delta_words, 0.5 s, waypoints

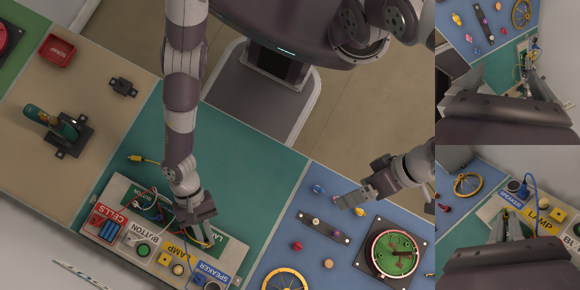R -20 1319 45, 28 63 -73, -93 -1 -36, 12. L 303 1126 137, -53 82 -22, -68 -57 -46, 94. Base. Camera 1385, 1 98 21, 100 -1 0

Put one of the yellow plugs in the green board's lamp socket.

R down 20 away 4 tipaway 1 close 12 L right 0 B499500500
